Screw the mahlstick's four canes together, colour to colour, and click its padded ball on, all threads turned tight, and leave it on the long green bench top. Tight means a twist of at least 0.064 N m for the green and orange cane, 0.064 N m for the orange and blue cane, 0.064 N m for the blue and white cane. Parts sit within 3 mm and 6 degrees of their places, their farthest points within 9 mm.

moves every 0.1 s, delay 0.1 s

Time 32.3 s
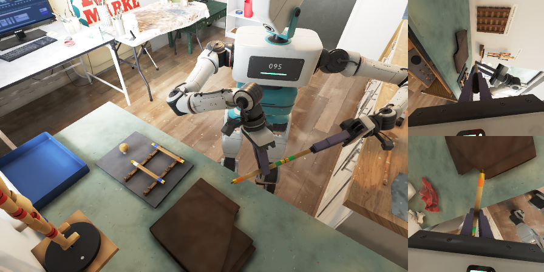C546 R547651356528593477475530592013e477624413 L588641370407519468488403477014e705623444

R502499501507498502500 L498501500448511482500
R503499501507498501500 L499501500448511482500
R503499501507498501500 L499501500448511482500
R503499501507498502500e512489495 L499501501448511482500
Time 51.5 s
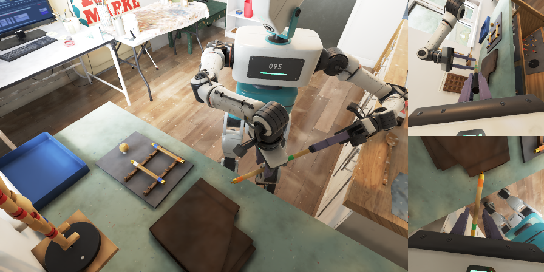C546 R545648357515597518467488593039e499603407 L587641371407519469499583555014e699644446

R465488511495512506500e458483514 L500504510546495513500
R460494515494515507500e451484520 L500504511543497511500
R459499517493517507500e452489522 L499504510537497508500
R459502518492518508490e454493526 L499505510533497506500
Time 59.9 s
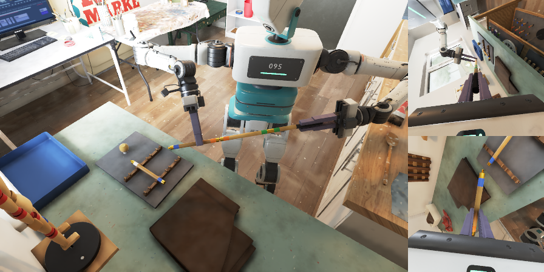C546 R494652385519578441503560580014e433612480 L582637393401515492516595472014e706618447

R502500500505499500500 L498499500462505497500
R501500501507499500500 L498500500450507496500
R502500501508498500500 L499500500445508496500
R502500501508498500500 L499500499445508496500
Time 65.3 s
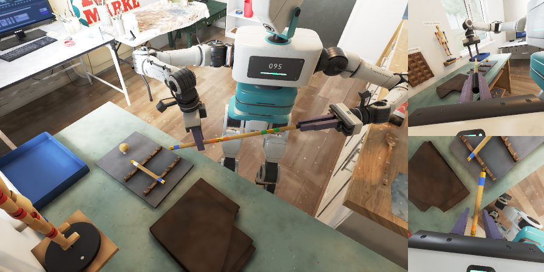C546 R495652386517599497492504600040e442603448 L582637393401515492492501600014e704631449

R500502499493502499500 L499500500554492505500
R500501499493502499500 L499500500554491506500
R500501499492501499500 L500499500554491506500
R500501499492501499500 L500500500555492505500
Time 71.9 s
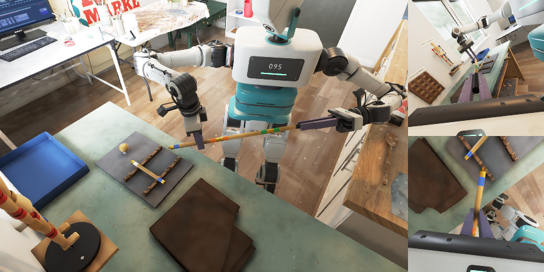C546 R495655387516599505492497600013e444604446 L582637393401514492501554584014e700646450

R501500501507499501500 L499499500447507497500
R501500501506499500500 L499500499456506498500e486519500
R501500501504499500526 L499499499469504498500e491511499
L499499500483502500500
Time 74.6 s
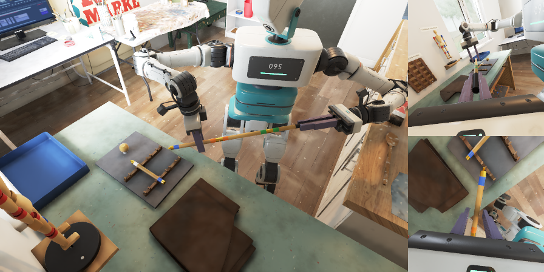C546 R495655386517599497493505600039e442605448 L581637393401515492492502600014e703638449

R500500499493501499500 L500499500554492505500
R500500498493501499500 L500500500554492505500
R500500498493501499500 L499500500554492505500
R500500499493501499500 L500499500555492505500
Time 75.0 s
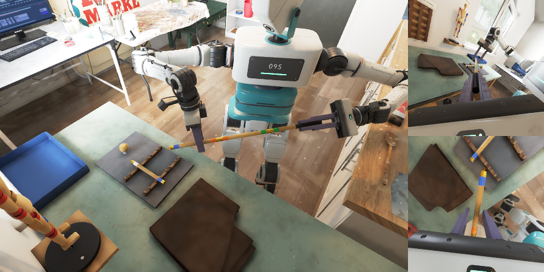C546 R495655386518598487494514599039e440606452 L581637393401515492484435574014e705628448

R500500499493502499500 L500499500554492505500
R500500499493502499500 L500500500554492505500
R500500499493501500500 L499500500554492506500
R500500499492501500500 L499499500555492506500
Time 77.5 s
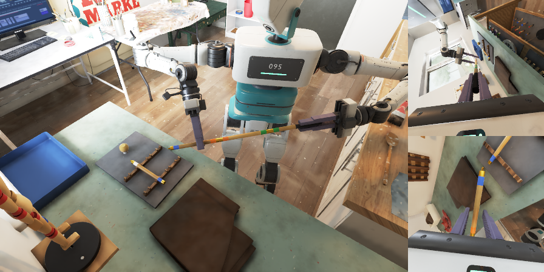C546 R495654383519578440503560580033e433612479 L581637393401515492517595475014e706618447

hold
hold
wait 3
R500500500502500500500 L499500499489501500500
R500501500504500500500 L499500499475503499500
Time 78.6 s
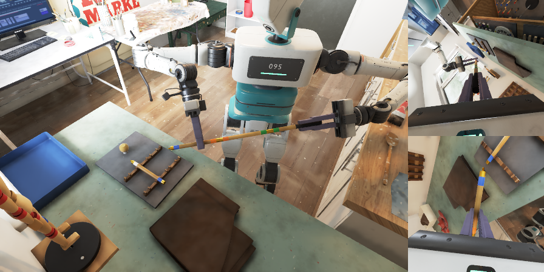C546 R495654383519582446501554584013e434612475 L582637393402515492516568429014e706619447

R500500501507499501500 L499499499445508497500
R500501501507499500500e502494489 L499499500445508497500
R500501501507499500500 L499499500445508497500
R500500501507499501500 L499499500445508497500
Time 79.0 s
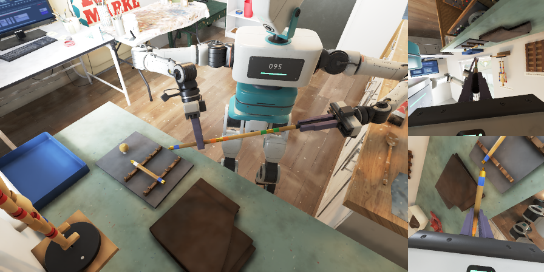C546 R495655384519588457499544590013e435610469 L582637393402515492507493401014e706619447

R500501501508499501500 L499499499445508497500
R500501501508499500500 L499498499445508497500
R500501501507499500500 L499499500445508497500
R500500501507499501500 L499499500445508497500
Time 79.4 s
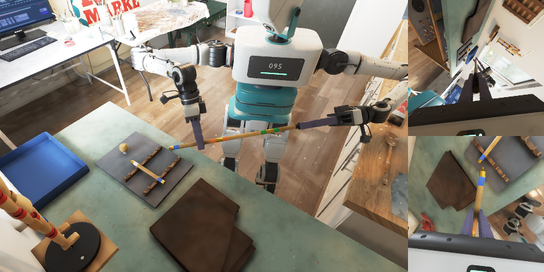C546 R495655385519593468498533594013e436608463 L582637393402515491493422438014e706619447

R500500502507499501500 L499499500445509497500
R500501502507499500500 L499499499445509496500
R500501501507499501500 L499499500445508497500
R500500501508499501500 L499499500446508497500e499515502
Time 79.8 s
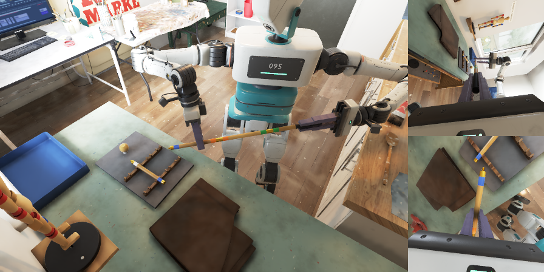C546 R495655385518596478496523597013e438607458 L581637393401515492484403516014e705621447

R500500501508499501500 L499499500446508497500
R500500501507499501500 L499500500445509497500e496527502
R500500502507499501500 L499499500445509497500e494531502
R501500501507499501500 L499499500445508497500e492536504
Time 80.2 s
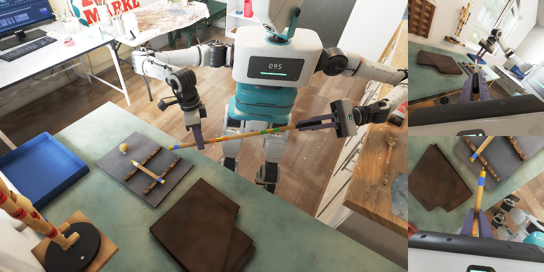C546 R495655386518598489494512599013e440606452 L581637393401515492485447584014e705628448

R501501501507499500500 L500500500445508497500e490537505
R501500501507499500500 L499500500446508497500e487538503
R500500502508499501500 L499499500446508497500
R501500502508499501500 L499499500445508497500
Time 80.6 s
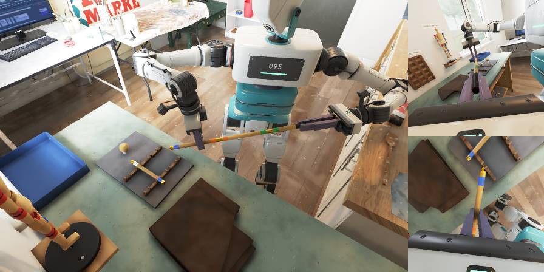C546 R495655386517599500492501600013e443605447 L581637393401515492496526596014e701642449

R500500501508499501500 L499499500445508497500
R500500501507499500500 L499499500447507497500
R500500502506499500500 L499499500456506497500
R500501502505500500500 L499499500468504498500
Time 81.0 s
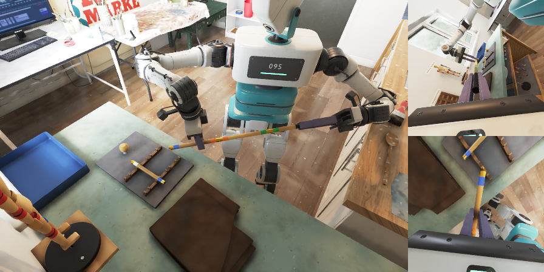C546 R495655387516598511490490599014e446604442 L581637393401514492509588547014e694656450

R500501501503500500500 L499499499482502500500
hold
hold
R501500500 L500499500
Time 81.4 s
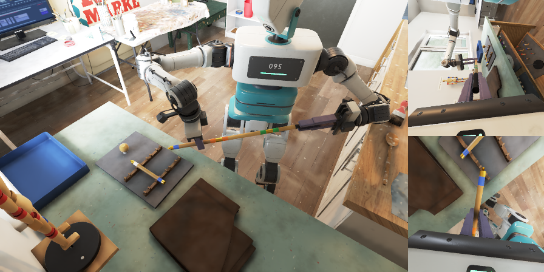C546 R495655387516598516490486598013e447604440 L581637393401515493513597518014e691661450

hold
R500500500500500500526
R500500500
hold
hold
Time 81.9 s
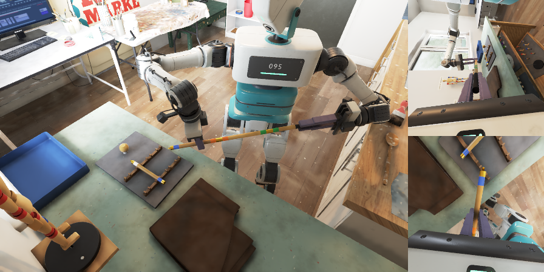C546 R495655387516598516490486598014e447604440 L581637393401515493513597519014e691660450

hold
hold
R500499500 L500500500501500500500
R499497500e500495501 L501500500506499500500
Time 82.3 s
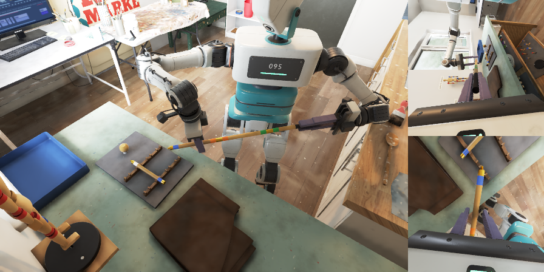C546 R495655387516598516490486598040e447604440 L581637393401514492512597519014e691661450

R499494499 L502499500512498501500
R498489498 L504499500524496503500
R496484497 L507500500535495504500
R493481497500501501500 L509500498543494504500
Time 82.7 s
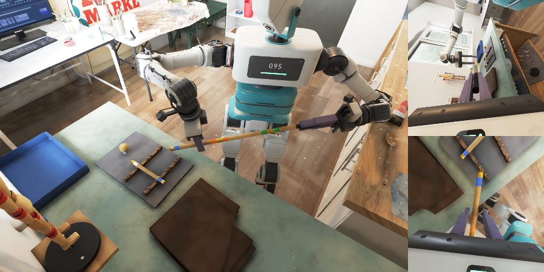C546 R494651386516598516490486598040e448602439 L582637393401515492510589545014e694656452

R490482497499503502500 L510501497548493504500e517472503
R484485497496506504500 L511502496549493504500
R480489497494510506500 L511503496549494503500
R477494497492513508500 L511503495546494502500
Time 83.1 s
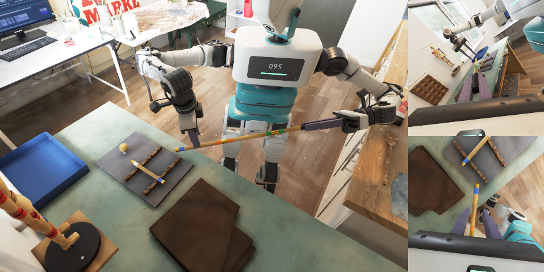C546 R490645385513598513495488599040e447600441 L587637392402516493501546589014e700646452

R474500497491515509489 L511505494543494501500
R472504497489516509500 L510505493541494500500
R471508497488517508500 L510505493539494500500
R469512498488517507500 L510505492538493501500e505470495
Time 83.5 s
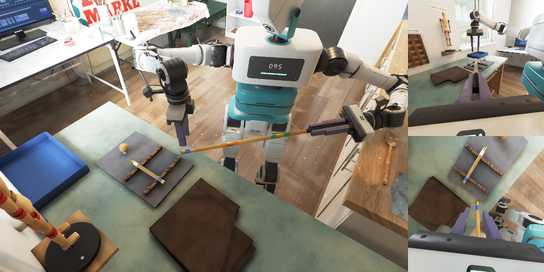C546 R479644384502600497518503598031e443600448 L591639390402519496492481598014e704634451

R467515499488517507500 L511506492539493501500e504471495
R466519499488516506500 L510506491539492501500e501480494
R466523498488515505500 L509505492540492501500
R466529498489513504500 L507504493542491501500
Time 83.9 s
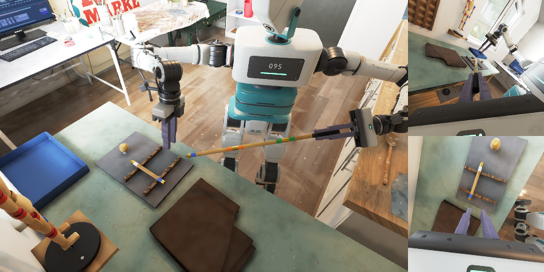C546 R465651383489597480540523589029e437604460 L596642386402521497483430569014e706623449

R467533499490510503500 L505503494543490502500
R471536499493507502500 L503502497543490502500
R477537498 L501500499541491502500
R485534498499501500500 L500499499534493502500
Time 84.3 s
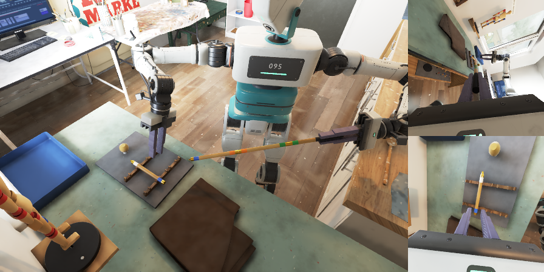C546 R451665383480593469552537577029e434610472 L598643384402521497478403510014e706620448

R492528498 L500500499527495502500
R497518499 L500500500519496501500
R499511499 L500499500512497501500
R500505499
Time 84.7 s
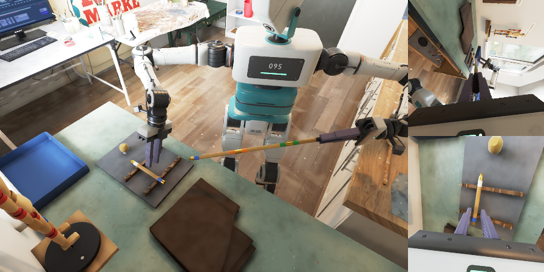C546 R446677382480593468553538576029e434613474 L599643384402522497480408466014e706619448

hold
L500500500500500501500
hold
R499500500
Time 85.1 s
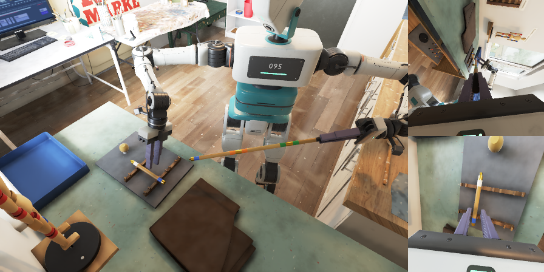C546 R446678381480593468553538576029e434613473 L599643384402521497481409463014e706619448

R499504499
R498509497e500498497 Le500501499
R497515494
R495519493
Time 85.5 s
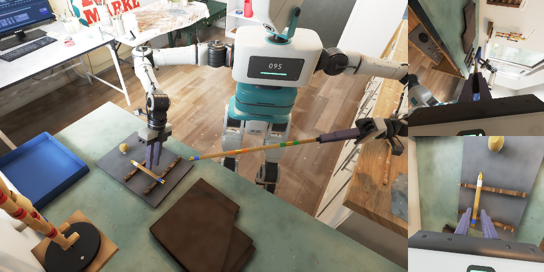C546 R446680381480593468553538576029e434613473 L599643384402521497481409463014e706619448

R496520494500500501500
R497516494
R497511496
R499507498
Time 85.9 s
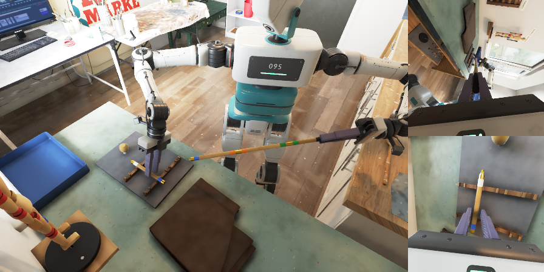C546 R444688378479592468553538576029e434614470 L599643384402521497481409463014e706619448

hold
hold
hold
R499500500500500500480
hold
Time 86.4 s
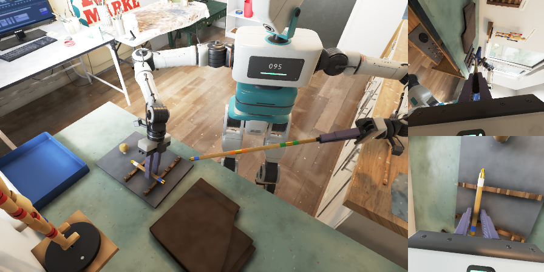C546 R444690377479592468553538576029e434615469 L599643384402521497481409463014e706619448

hold
hold
hold
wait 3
R500497500 L500499500507499501500
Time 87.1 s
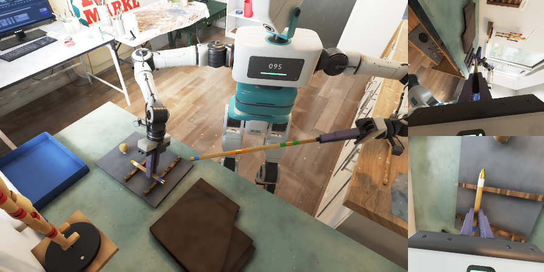C546 R444690377479592468553538576013e434615469 L599643384402521497481409463014e706619448

R500493500 L501498501515498502500
R500487500 L502497502527496503500
R501482501 L503496502539494504500
R501478501 L504495502547492504500
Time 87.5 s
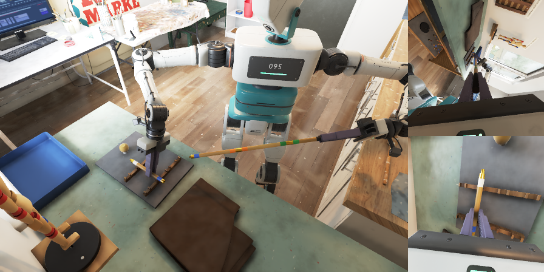C546 R443686378479592468553538576013e434614470 L599643384402520499485424436014e706619448

R501475502499499500500 L504496503551492503500
R502475503498497499500 L504495503553493503500
R503476505498494499500 L504495503554494503500
R505476506496491499500 L504495503554494502500
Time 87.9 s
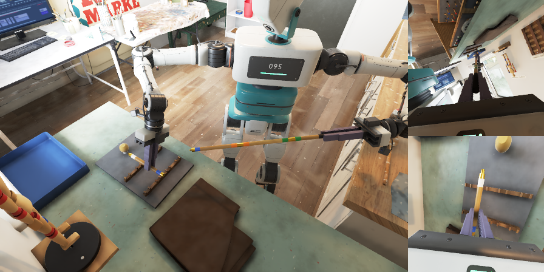C546 R444676378480592466551539576013e434613473 L601641385401516501496480402014e706617448

R506477506494488499500 L504495503553494502500
R508478507493486499500 L504495503553495501500
R509480509493485499500 L504495503554496501500
R511481511492485499500 L503496502553496501500
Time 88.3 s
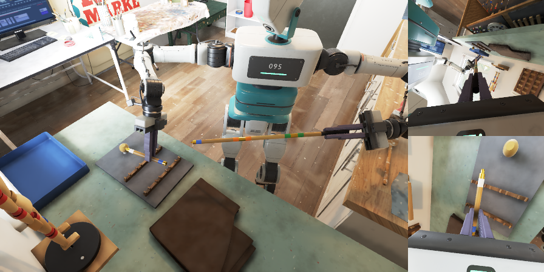C546 R447666381488589456538545581013e433613482 L603639387401513504504557418014e706616448

R514481513491484500500 L502497502551495500500
R520481518490484500500 L501498501544496499500
R526482521490484500500 L501499500534497499500
R529485518493489500500e507507525 L500499500519498500500
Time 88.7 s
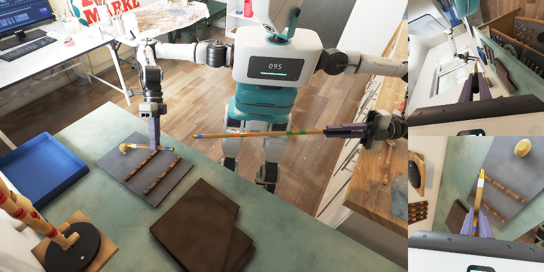C546 R455657388502581441517558580013e436616502 L604638387401510507509598484014e706616448

R529490513e503507509
R522496507500499500500e499503501 L500500500501500501500
R513498503
R506500501
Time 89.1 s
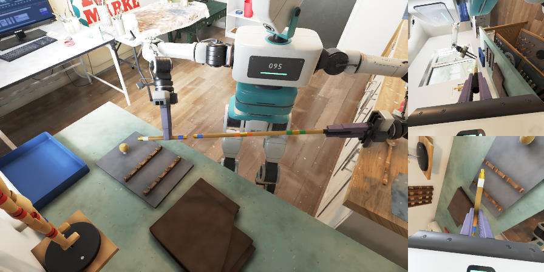C546 R465653393505578438511562578013e436617504 L604638387401510506510599495014e706616448

R502500500
hold
R500500500
hold
R501500501
R502500501
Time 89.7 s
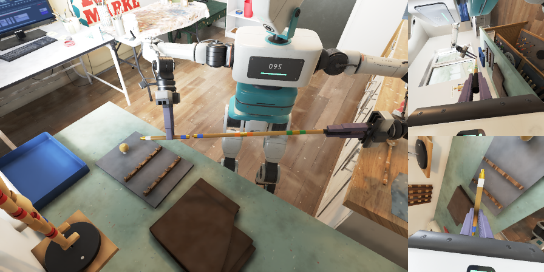C546 R466653393506578438511561578013e436617504 L604638388401510506510599495014e706616448

R504499501500499500500
R505499500
R506499500
R506499500
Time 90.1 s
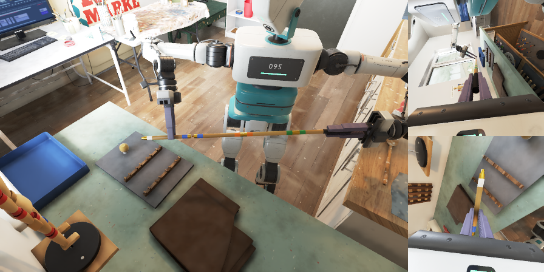C546 R468653394506578438510561579013e436617503 L604638388401510506510599495014e706616448

R506499499
R506500499
R504500500
R504499500 L500500500498500501500
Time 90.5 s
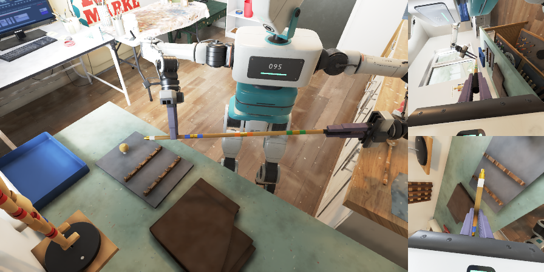C546 R470653393506578438510561579013e436616502 L604638387401510506510599495014e706616448

R503499500501500500500 L499500500489501502500
R503500500503499499500 L498500500477502502500
R502500500505499499500 L498499500462504503500
R502500501507499499500 L498499501450505504500
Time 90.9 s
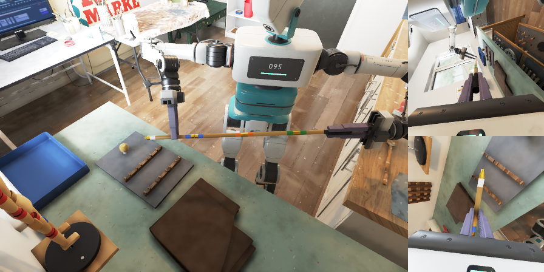C546 R471653394506580441510559580013e435616499 L604638387401510506508595471014e706616448

R502500500508499499500 L498500501445505504500
R502500500508499499500 L498500501444505504500
R502500501507499499500 L498499500444506505500
R502500501507499499500 L498499500444506505500
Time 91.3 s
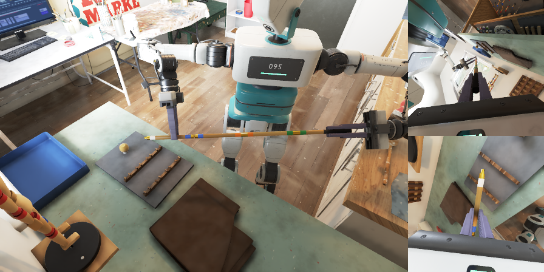C546 R471653394507586449510550586013e434614493 L604638387401510506501554416014e706615448

R502500500508499499500 L498499501444506505500
R502500500508498499500 L498499502444506505500
R502500500508499499500 L498498502444506505500
R502500501507499499500 L498498502444506505500
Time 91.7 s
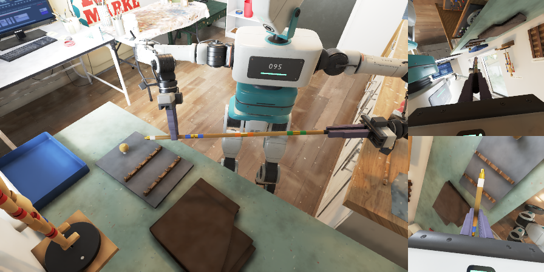C546 R471653394508591459509540591013e433612486 L604638387401511506492474404014e706615448

R502500500507499499500 L498499501444507505500
R502500500508499499500 L498499501445507504500
R502500500508499499500 L499499502445507504500
R502500501507499499500 L498500503444507504500
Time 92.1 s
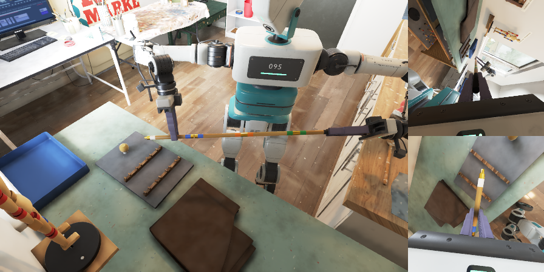C546 R471653394509595471508528596013e434610478 L604638387401510505488407464014e706615448

R502500501507499499500 L498500503444507504500
R502499500507499499500 L499499502444507504500
R502499500508498499500e503491484 L499499502444507504500
R502499500508499499500 L498500502444507504500
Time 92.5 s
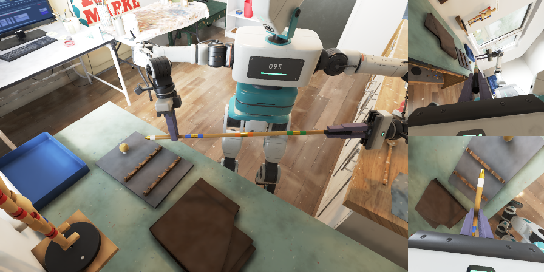C546 R471653394510598482507517598013e434607471 L604638387401510505494411545014e706616448

R502499500507499499500 L498500502444506503500
R502500500507499499500 L499500503444506503500
R502500501508499499500 L499500502444506503500
R502499500508499499500 L499500501444506503500
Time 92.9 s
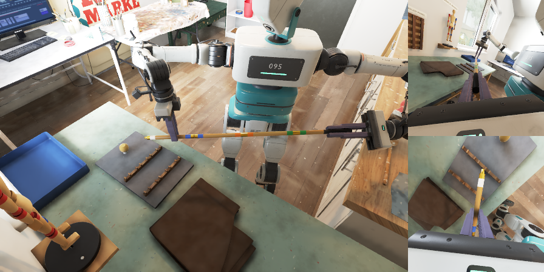C546 R471653395511599492506507600013e435606467 L604637387401509505502464593014e706615448

R502499500507499499500 L499500501444506503500
R502499501507499499500 L498500501444506503500
R502500501507499499500 L498500501444506503500
R502500500507499499500 L499500501446505503500
